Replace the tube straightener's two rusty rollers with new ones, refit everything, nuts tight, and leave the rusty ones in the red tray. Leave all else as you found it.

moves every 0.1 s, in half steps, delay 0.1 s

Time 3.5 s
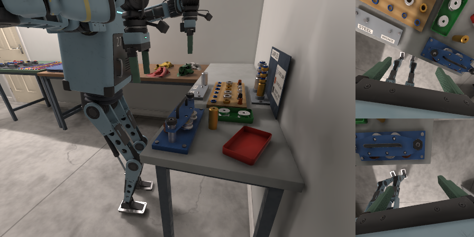C526 R467534394499600500493500400110e405484350 L511525474500600500492500400110e495471550

hold
B500499500
B500496499
B501492497
B501488495
B502484494
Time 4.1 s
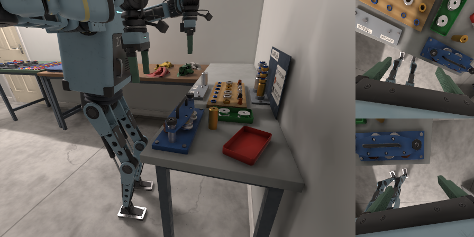C526 R467534392499600500492500400110e404484347 L511525472500600500491500400110e496471546

B502480493
B502477492
B502474491
B502471490
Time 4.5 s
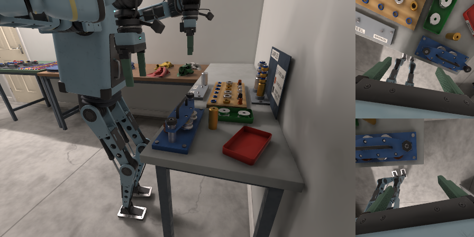C526 R465534381499600500490500401110e400484337 L510525460500600500489500401110e497471534

B503468489
B503466488
B503465487
B503464487
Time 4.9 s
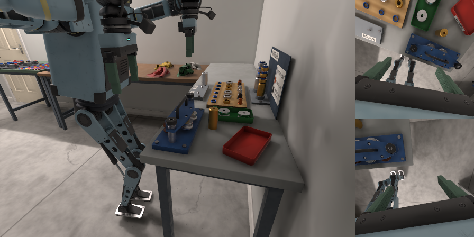C526 R461534365499600500486500401110e394484323 L509525442500600500485500401110e498471516

B503463486
B503462486
B503462486
B503462487
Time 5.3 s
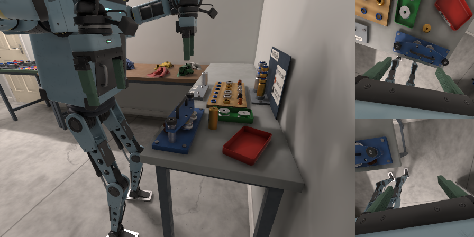C526 R456534349499600500483500402110e389484311 L507525424500600500482500402110e499471501

B503463487
B503464487
B503466488
B503468489
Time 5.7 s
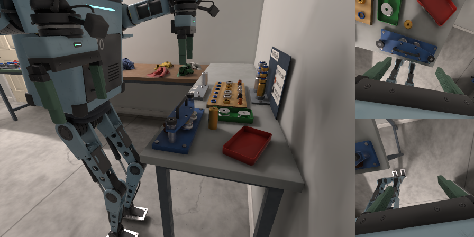C526 R449534328499600501478500402110e379484292 L503525401500600500477500403110e499471476

B503471490
B502473490
B502476491
B502479493
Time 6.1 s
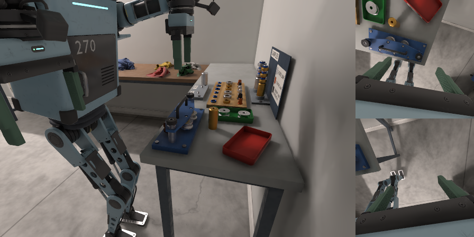C526 R444534314499600501475500403110e373484280 L500525385500600500474500403110e498471461

B501483494
B501487495
B501491497
B501495498
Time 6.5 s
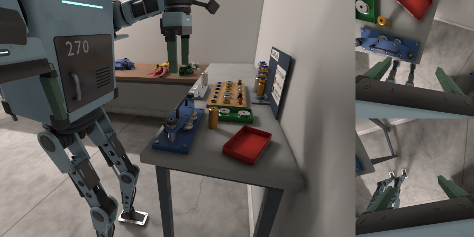C526 R440534306500600501474501404110e370484275 L498525376500600500473500404110e498471454

hold
hold
hold
hold
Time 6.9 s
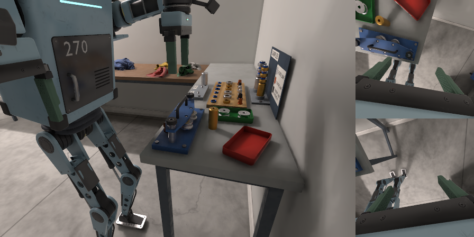C526 R440534306499600501473500404110e370484275 L498525376500600500472500404110e498471453

hold
hold
R500508500e504526498 L500510500e506514500
R500522500500500503500e513580498 L501526501500500503500e518536498
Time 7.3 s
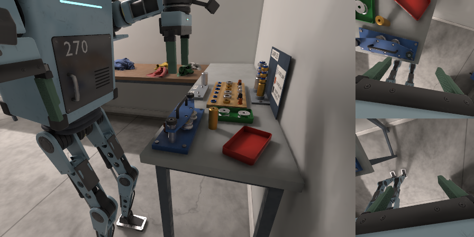C526 R440534306499600501473500404110e370484274 L498525376500600500472500404110e498471453

R500540503502500504500e520614499 L503544500502500504500e530558497
R501548501e520616502 L501550499e534568496
R500552500501500501500e513602504 L499550499500500500500e531568496
R499548501e510586504 L497546500e527564498
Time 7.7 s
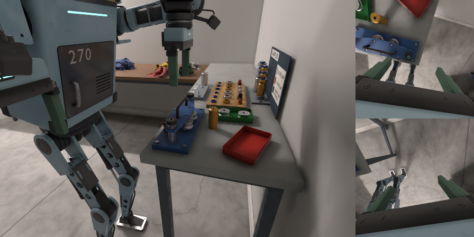C526 R440544306497600501473501404110e373510275 L498535376498600501472500404110e505487452

R499540501e509572503 L499538501e523556496
R500538500499500499500e507564501 L500536500e520554496
R500540500e507562501 L500540500e518556495
R500538500e507560501 L500536500e515554495
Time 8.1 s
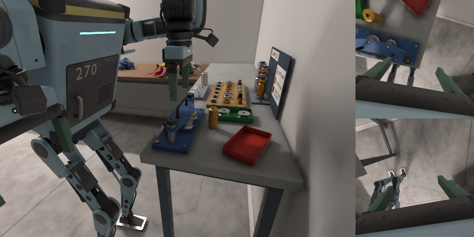C526 R440554306497600501473501404110e375526275 L498545376498600501473500404110e509500452

R500536500e506554500 L500532500e513550495
R500538500e504552501 L500536500500500497500e511550497
R501536501499500499500e503546500 L500536500e510546495
R503534500e503542500 L499532499e508544497
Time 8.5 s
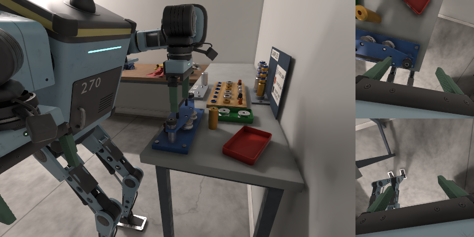C526 R440561306498600501473501404110e376535275 L498552376499600501473500404110e511508451

R500530500500500500500e503538500 L500530500e508540497
R500534500501500501500e501536499 L500530500e507538498
R499536499e503534497 L500526500e507540495
R499526499500500503500e504526496 L500516500499500499500e504534496
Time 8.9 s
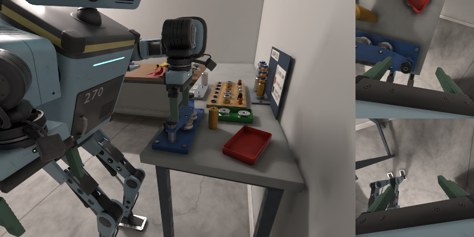C526 R440570306498600501473500404110e377545275 L498560376499600501473501404110e513519450

L500504500
hold
hold
hold
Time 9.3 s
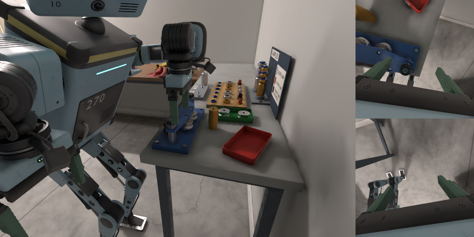C526 R440571306497600501473500404110e377546275 L498560376500600500472500404110e513521450

hold
E504500
E522502
E553506
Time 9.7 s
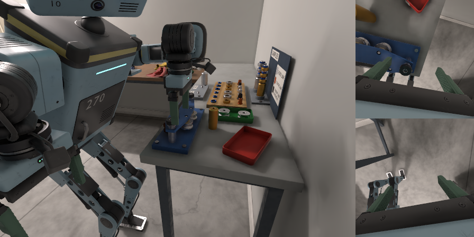C526 R440572306497600501473500404110e377546275 L498561376500600500473500404110e513521450

E587509
E614512
E627513
E624513
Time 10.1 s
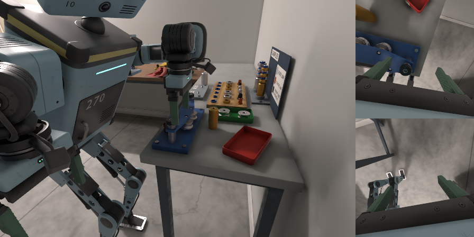C526 R440572306497600501473500404110e377546275 L498561376500600500473500404110e513521450

E606511
E574508
hold
hold
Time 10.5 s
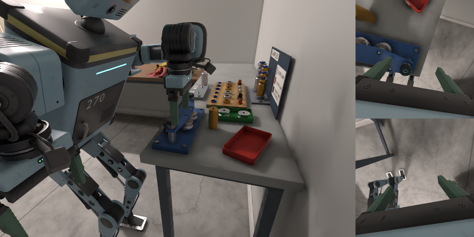C526 R440572306497600501473500404110e377546275 L498561376500600500473500404110e513521450

hold
hold
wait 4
R502500502502500500500
R504500502
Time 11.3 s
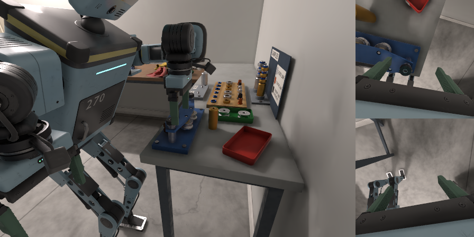C526 R440572306497600501473500404110e377546275 L498561376500600500473500404110e513521450

R506500502e508504498
R506500504502500498500
R508500506504500498500e508510500
R512500508504500498500e510506498
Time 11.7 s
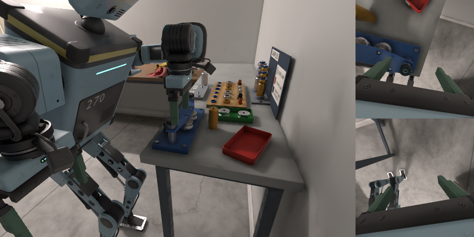C526 R441572306497600502473502404110e379547275 L498561376500600500473500404110e513521450

R514500508504500498500e514506498
R516500508504500498500e516508498
R516500510506500498500e518508499
R518498513506498498500e520508499
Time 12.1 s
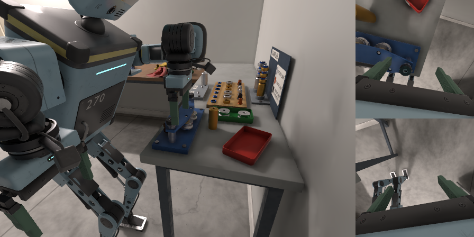C526 R444572309499600506474505404110e382549274 L498561376500600500473500404110e513521450

R520498513506498498500e524508499
R524496515504498496500e526506497
R524496515504498498500e530508497
R524494515506498498500e532504499
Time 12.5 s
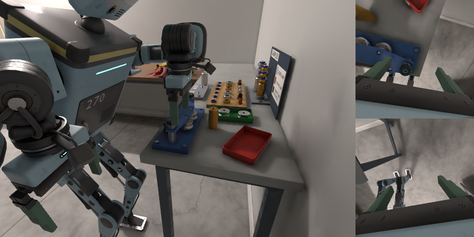C526 R449571312500600510475510404110e388550273 L498561376500600500473500404110e513521450

R526492517506498498500e530502497
R525492519504498498500
R526490517502498498500
R526490517502496498500e534494497
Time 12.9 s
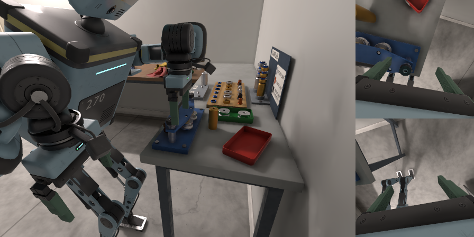C526 R454569315501599513477513404110e394550273 L498561376500600500473500404110e513521450

R526488517502496498500e532486495
R526488517502496498500e534484497
R526488515500496500500e536486497
R524486515e536482497
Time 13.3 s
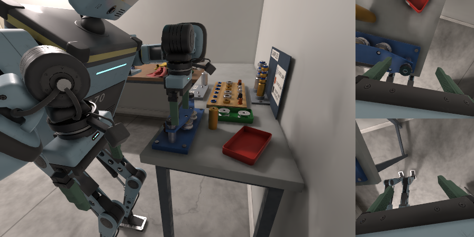C526 R459567318501599514480514403110e401548272 L498561376500600500473500404110e513521450

R522484513498498500500e532480497
R522484511498498500500e530476497
R520486511496498500500e528474497
R518486511496498500500e524474497
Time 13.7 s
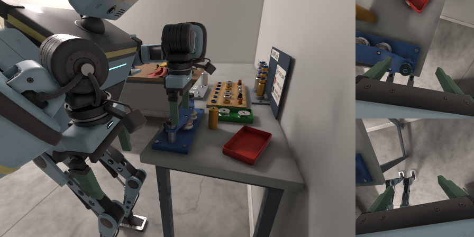C526 R464564321501599512482512402110e409544272 L498561376500600500473500404110e513521450

R518484509496498500500e524474499
R516484506496500500500e524474501
R514486504494500500500e522474501
R512486502494500500500e518474501
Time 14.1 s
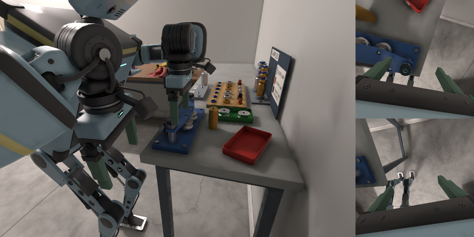C526 R468560323500600508483508402110e416537271 L498561376500600500473500404110e513521450

R510486502494500500500e516476500
R510488500496500500500e514476502
R510490500496502500500e510476500
R508492500496502500500e508478500
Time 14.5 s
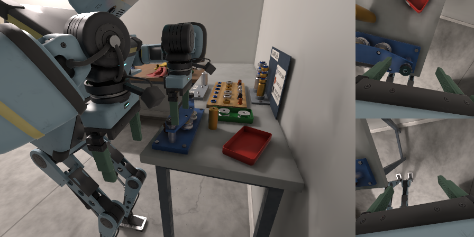C526 R470557323500600504483504402110e418533272 L498561376500600500473500404110e513521450

R504492500496500500500e508482502
R504492498496500500500e504486500
R504494498e502486500
R502496500498502500500
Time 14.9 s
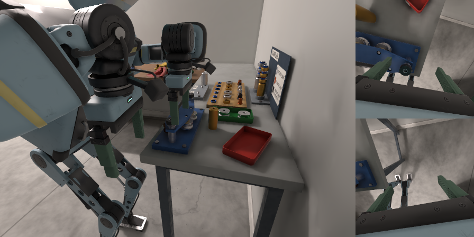C526 R472555323500600501482501402110e420528272 L498561376500600500473500404110e513521450

R502498500
hold
hold
R505502518500498500460e514490504 L502498516500498500460e505488518
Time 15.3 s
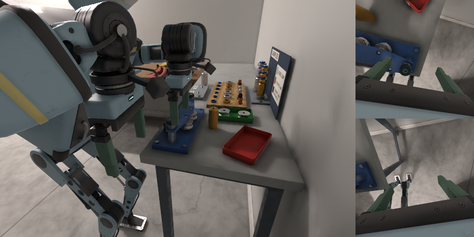C526 R472555323500600500481500402110e420528272 L498561376500600500473500404110e513521450

R511504540500498500460e534480509 L505496538500496500460e507476538
R522506575500498500460e563474522 L512496572500494500460e514480568
R529512603500496500466e595478539 L515494598500490500463
R535514621500494502500 L519494617500488500500
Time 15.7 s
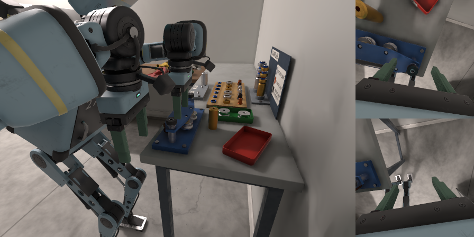C526 R474556332500600500482500402075e428524274 L499560384500600500475500403078e515518459

R536514625502494500500e614486567 L518494623500488500500
R536516625502496500500e606476577 L518496623502488500500
R534516623500496500500e600482585 L516498623502488500500
R533514621500494500500e591490593 L518498623500488500500
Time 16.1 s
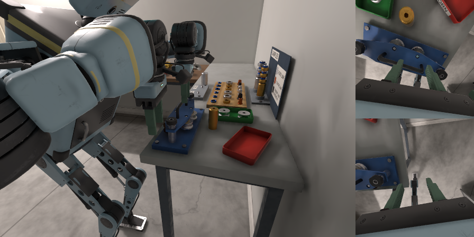C526 R483560362499600499487499401056e458520293 L504559413501600500485500401056e515519492

R531512613502494500500 L519500623500488502500
R524510585 L517504617502488500500
R515508552 L515508606502490500500
R507502522 L512512576502492500500
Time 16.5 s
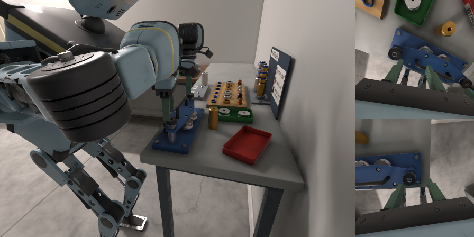C526 R488562383499600499490499401056e471519309 L508560440501600500494500400056e505522517

L507514544
R500500498 L503510518500498500500
hold
R500500500500498500500
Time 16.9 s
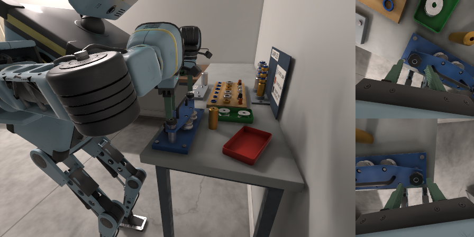C526 R489563385499600500490500401056e471519310 L509562448500600500497500400056e501523523

hold
hold
R500520496 L500522498500494500500
R500538492500498498500 L498544498500488500500
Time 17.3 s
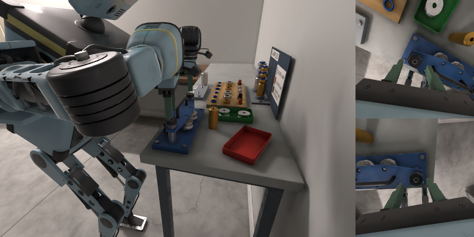C526 R489563385500600500490500400056e471520310 L509562448501600500498500400056e501524523

R500546492 L498552500500488502500e496516506
R502544496500498500500 L500546500500488502500
R500528500500498500500 L500528500
hold
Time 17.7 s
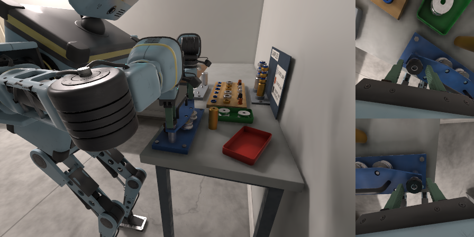C526 R489572383500600500492500400056e470526308 L509572448499600500507500400056e500528524

hold
R500498500500500500468 L500500500500500500468
hold
hold
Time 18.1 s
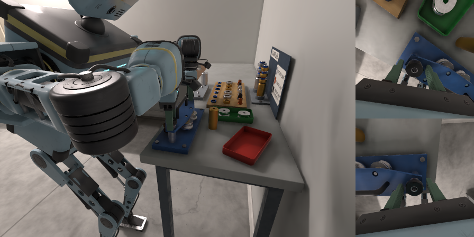C526 R489572383500600500492500400047e470526308 L509573448500600500507500400040e500528524

hold
L500500500
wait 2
R500500498500452500500 L500500500500450500500
R500500498500402498500e500498502 L500500500500402500500
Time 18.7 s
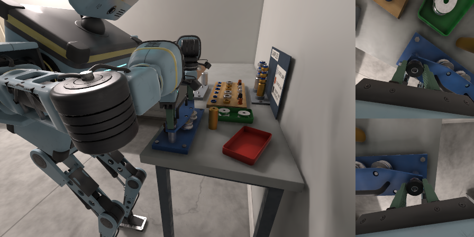C526 R489572384500600500497500400038e470526308 L509573448499600500512500401038e500528524

R500500498500384498500 L500500500500386500500
R500500498500384498500 L500500500500384500500e500496498
R500500498500382498500 L500500500502382500500
R500500498500382498500e500500502 L500500500502382500500
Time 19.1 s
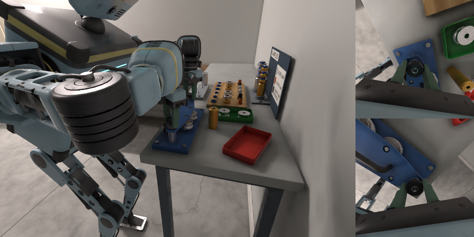C526 R489572384500600500573500432038e470527309 L509573448500600500583500444038e500527524

R500500498500382496500 L500500500500384500500
R500500498500382496500 L500500500500384500500
R500500498498382496500 L500500500500382500500e500492498
R500500498498382496500 L500500500500382500500
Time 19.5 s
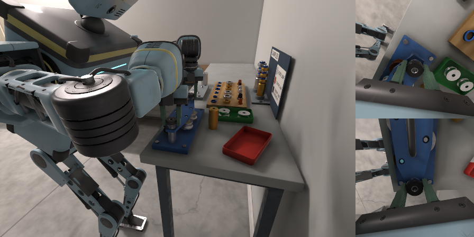C526 R489572384499600501599501513038e470527309 L509573448500600500596500528038e500526524

R500500498500382496500 L500500500500384500500
R500500498500382496500e498498496 L500500500500384500500
R500500498500382496500 L500500500500384500500
R500500498500382496500 L500500500500384500500e500494500
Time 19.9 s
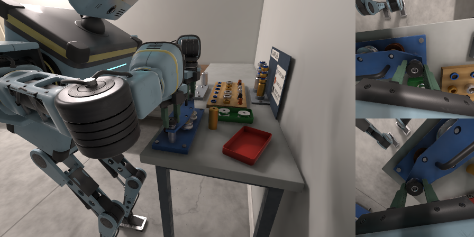C526 R489572384499600500553501585038e471527309 L509573448500600500539500592038e500526524

R500500498502382496500 L500500500500382500500
R500500498502384496500 L500500500500382502500
R500500498502382496500e496500494 L500500500500384502500
R500500498502386498500 L500500500500388500500
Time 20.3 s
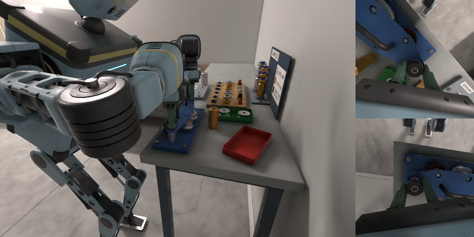C526 R489572384500600499469501595038e471528309 L509573448500600500454500589038e500526524

R500500498502410498500 L500500500500410500500e500494498
R500502498502436500510 L500500500500436500510
R500502498502466500500 L500500500500466500500
hold
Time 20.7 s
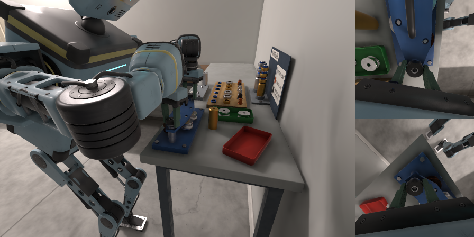C526 R489572383500600499421500561048e471529309 L509573448500600500412500548048e500525525

hold
R500500502500508500500 L500500500500508500500
R500500500500548500500 L500500500500550500500
R500500500500592500500e498492496 L500500500500594500500
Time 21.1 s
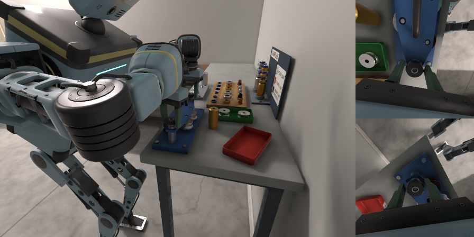C526 R489572383500600500424500565048e471529309 L509573448500600500415500552048e500525525

R500500500500614502500 L500500500500614500500
R500500500502616502500 L500500500500616500500e500498500
R500500500502616502500 L500500500500616500500
R500498500500618502500 L500498498500618500500
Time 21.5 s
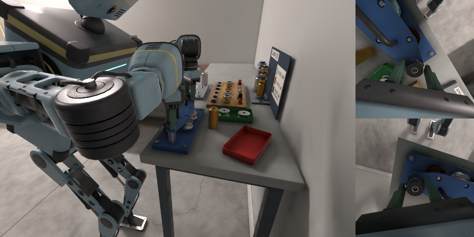C526 R489572383500600500497500600048e470528308 L509573448500600500482500598048e500526524

R500500500500618502500e502492504 L500500500500618500500
R500500500500618502500 L500500500500618500500e500498502
R500500500500618502500 L500500500500618500500
R500500500500616502500 L500500500498616500500
